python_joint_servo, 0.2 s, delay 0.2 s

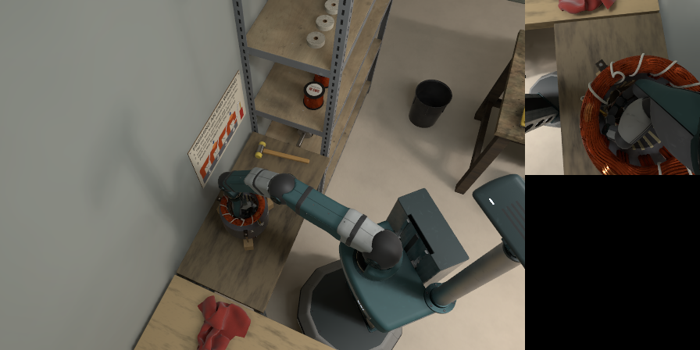R joints 55 82 56 59 -53, 334 -430 907, -72 20 -66, 69 12 -71, 0, tips 18 36 106, 20 51 108, 6 45 63. Torso joints 867. Base. Camera 443 246 2517, -11 -46 -88, -94 35 -6
arm.servo_j([0.968, 1.430, 0.976, 1.025, -0.924])
arm.gripper.move(0.000)
arm.move_thumb(0.018, 0.036, 0.106)
arm.move_index(0.020, 0.051, 0.108)
arm.move_middle(0.006, 0.045, 0.063)
torso.move(0.867)
base.move(0.000, 0.000, 0.000)

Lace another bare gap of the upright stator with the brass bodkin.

arm.servo_j([0.968, 1.429, 0.977, 1.025, -0.925])
arm.gripper.move(0.006)
arm.move_thumb(0.018, 0.032, 0.106)
arm.move_index(0.019, 0.062, 0.108)
arm.move_middle(0.006, 0.043, 0.070)
